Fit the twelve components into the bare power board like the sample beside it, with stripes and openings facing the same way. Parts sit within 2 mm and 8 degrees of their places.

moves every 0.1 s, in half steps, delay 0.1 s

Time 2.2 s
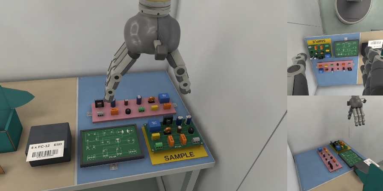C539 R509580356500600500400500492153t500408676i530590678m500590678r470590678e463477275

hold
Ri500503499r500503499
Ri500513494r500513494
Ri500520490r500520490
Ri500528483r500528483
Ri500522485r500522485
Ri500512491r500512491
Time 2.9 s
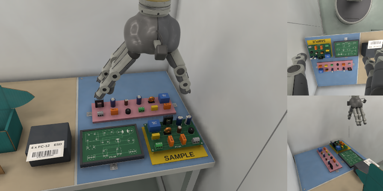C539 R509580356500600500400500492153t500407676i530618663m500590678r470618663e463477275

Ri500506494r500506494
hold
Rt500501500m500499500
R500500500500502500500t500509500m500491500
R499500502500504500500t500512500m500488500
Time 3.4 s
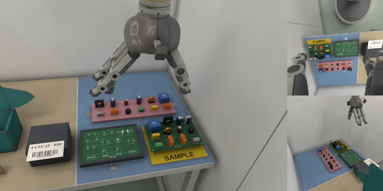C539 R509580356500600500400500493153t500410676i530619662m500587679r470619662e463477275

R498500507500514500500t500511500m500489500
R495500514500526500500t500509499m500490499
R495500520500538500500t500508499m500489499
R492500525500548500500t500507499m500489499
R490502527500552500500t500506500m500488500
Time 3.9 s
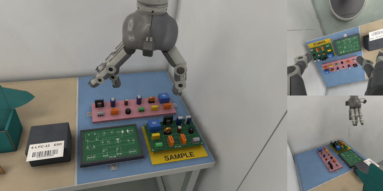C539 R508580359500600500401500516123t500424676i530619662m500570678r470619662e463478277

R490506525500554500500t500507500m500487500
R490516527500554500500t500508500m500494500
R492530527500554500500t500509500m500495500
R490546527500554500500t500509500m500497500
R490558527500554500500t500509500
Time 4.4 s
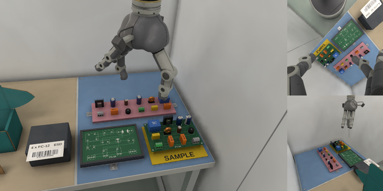C539 R505587367500600499426500567099t500435676i530619662m500557678r470619662e463481286

R490562527502554500500t500500501m500494500
R492562527502554500500t500509501i500503498m500480499r500503498
R490564525502554500500t500503499i500506495m500500501r500506495
R490564527500554500500t500504499m500505500
R490564527500554500500t500501499
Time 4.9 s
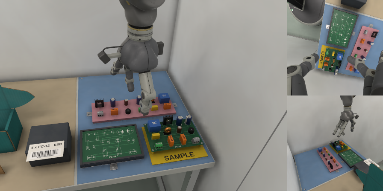C539 R503602374500600500465500594082t500442676i530623659m500547678r470623659e463486296

R492564527502554500500t500501500
R490564525502554500500
R490562525502552500500
R492556525502548500500
R493548520502540500500
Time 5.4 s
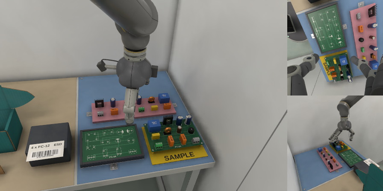C539 R500620381500600500516501599089t500443676i530625657m500555678r470625657e460495309

R495532514500528500500
R498516507500514500500
R499506502502506500500
hold
R500500500
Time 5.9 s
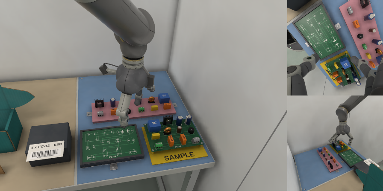C539 R499626384500600500534500594089t500443676i530625657m500555678r470625657e459500315

hold
hold
B505500500
B518500500
B533500500
B545500500
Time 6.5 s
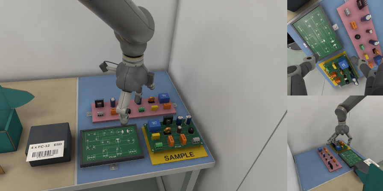C539 R499626389500600501534499594089t500443676i530625657m500555678r470625657e459500318

B550500500
B548500500
B539500500
B525500500
hold
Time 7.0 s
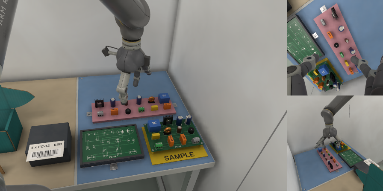C539 R497627414500600500534500594089t500443676i530625657m500555678r470625657e457500342

hold
hold
hold
R499502502
hold
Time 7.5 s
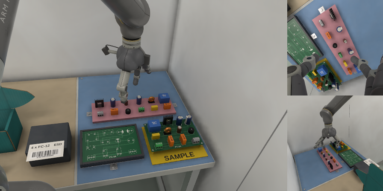C539 R497626414500600500534500594089t500443676i530625657m500555678r470625657e457500345

hold
hold
Rt500502500m500498500
R499500502500502500500t500510500m500490500
R498500507500504500500t500512500m500488500
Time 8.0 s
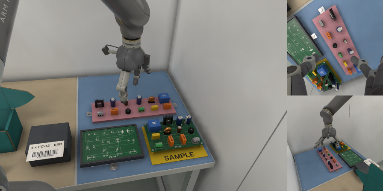C539 R497626414500600500534500594084t500445676i530625657m500552678r470625657e456500345

R496500509502504500500t500512500m500488500
R497500511502504500500t500511500m500488500
R496498509502506500500t500512500m500488500
R497498511502506500500t500512500m500488500
R497500511502506500500t500512500m500488500
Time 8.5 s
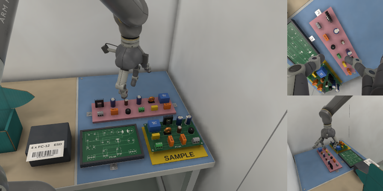C539 R496626417500600501539499592052t500461676i530625657m500535678r470625657e456500345

R497500511500506500500t500512500m500489500
R497500511500506500500t500507498i500499501m500491498r500499501
R497500511501504498500t500503500i500500499m500498500r500500499
R496500509501504498500t500505499i500499500m500494499r500499500
R496500509502506500500t500512496i500497503m500483494r500497503
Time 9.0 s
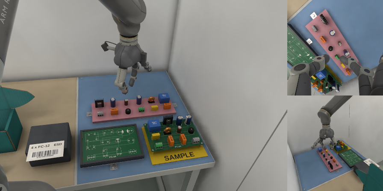C539 R495626420501600502543497590028t500472675i530623659m500523677r470623659e454502347

R497500511502506500500t500502500i500503497m500498500r500503497
R497500511500506500500t500507498i500502498m500491497r500502498
R496500509500506500500t500496502i500504496m500510504r500504496
R496500509502504500500
R497502511502504500500
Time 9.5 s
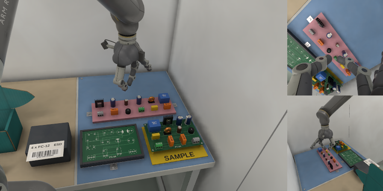C539 R494626423501600503548497588015t500478674i530623658m500517676r470623658e453503348

R495516512502506500500
R495538512501506498500
R496562509501506498500
R498572509
R499558506500502500500
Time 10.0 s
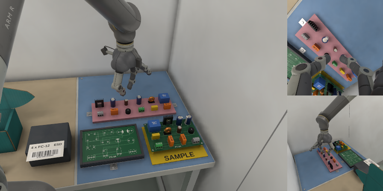C539 R493636426503600504552495585024t500475675i530625657m500523678r470625657e452508352

R499534504
R498514500502502500500
hold
hold
hold
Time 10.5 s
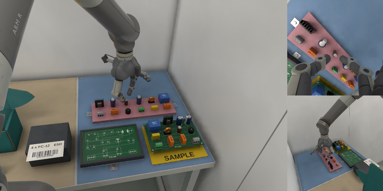C539 R493643426503600504554495584024t500475675i530625657m500523678r470625657e453512356

R500512502
R502526501
R502534501
R500530502t500503500m500496500
R500520500t500509500m500495500
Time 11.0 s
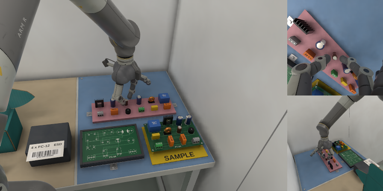C539 R493649427503600504553495584023t500476675i530625657m500522678r470625657e454516358

R500510498t500506500m500495500
Rm500495500
Rt500504500m500495500
R500500500t500502499i500499501m500495498r500499501
Rt500506498i500494505m500490496r500494505
Rt500509496i500493506m500486493r500493506
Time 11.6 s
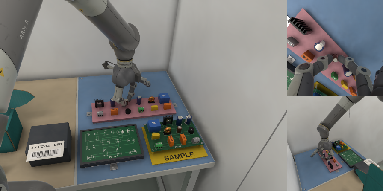C539 R493651427503600504554495584012t500481676i530624657m500517678r470624657e454517359

Ri500492506m500487494r500492506
R500496500t500510497i500492506m500486495r500492506
R500482500i500492506r500492506
R500468498500498500500t500509497i500492505r500492505
R498462484500488500500i500492505r500492505
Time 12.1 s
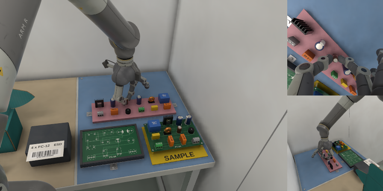C539 R493647427503600504553495585011t500483676i530611667m500517678r470611667e454515357

R496464468500472500500i500492505r500492505
R497478443500452500500i500492505r500492505
R496492423498434500500i500492505r500492505
R496500415498424500500i500491504r500491504
R494500415500424500500
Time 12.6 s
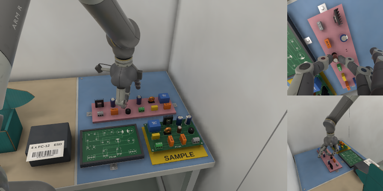C539 R492642410501600505506494600011t500483676i530599674m500517678r470599674e460502346

R493500413498424500500
R493500411498424500500
R493500413499424502500
R494500415498424500500
R495506419498428500500
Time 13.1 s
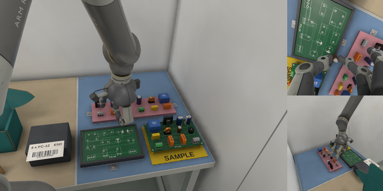C539 R490642386497600505438495578011t500483676i530595676m500517678r470595676e470492331

R495512429498438500500
R497516453498460500500
R499518480500482500500
R499512494
R500504498498500500500
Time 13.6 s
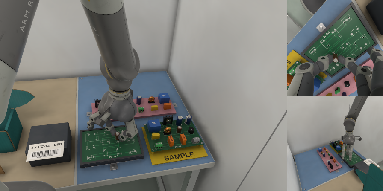C539 R489646376496600503416495553011t500483676i530595676m500517678r470595676e475491327

hold
hold
hold
R500502500
R502504500
R502506501
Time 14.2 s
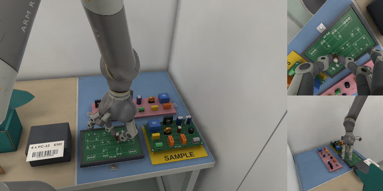C539 R489646375496600502416495554011t500483676i530595676m500517678r470595676e475491328

R502510500
R500510500
R500506500
hold
hold
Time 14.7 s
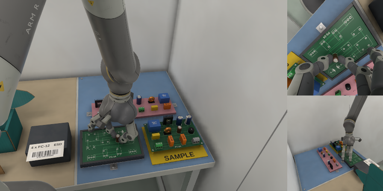C539 R489648375496600502416495554011t500483676i530595676m500517678r470595676e476492329

R500502500t500504498m500493497
Rt500501500m500499500
Rt500498500m500501500
Rt500497500m500503500
Rt500496500m500503500
R500498500t500496500i500502499m500503500r500502499
R500482500i500510495r500510495
R501462504500502500500t500498500i500519489r500519489
R503440522500514500500i500518490r500518490
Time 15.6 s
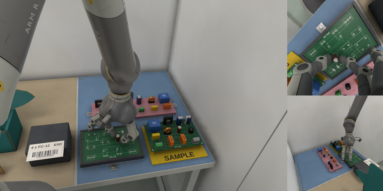C539 R489647376496600503416495554020t500478676i530597674m500521678r470597674e476491328

R508432550500528498500t500496500i500514491m500503500r500514491
R513456587498550499500t500495500i500511492m500505500r500511492
R517494619495568497500i500509493r500509493e470540573
R521534631495572497500t500497500i500507494r500507494e476570605
R520560623495568497500
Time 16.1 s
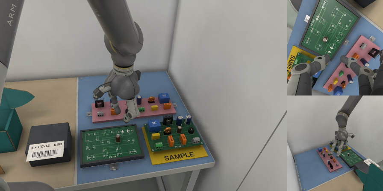C539 R493636397499600502446498584030t500473676i530622659m500526678r470622659e467496338

R514558591498552499500
R509542555500532498500i500501499r500501499
R506522525501516498500
hold
hold
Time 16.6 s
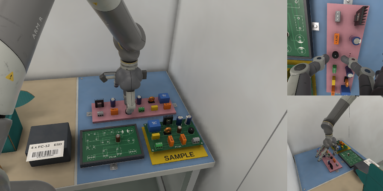C539 R495647415500600499479501598031t500472676i530624657m500526678r470624657e466509351

hold
R500508498
R500516500
R500518500
R500516500t500504500m500495500
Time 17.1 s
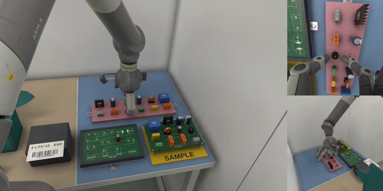C539 R495649415500600499478501598031t500472676i530624657m500526678r470624657e466510352

R500512500t500505500m500494500
R500508500
Rt500505500m500494500
Rt500505500m500495500
Rt500502500m500499500
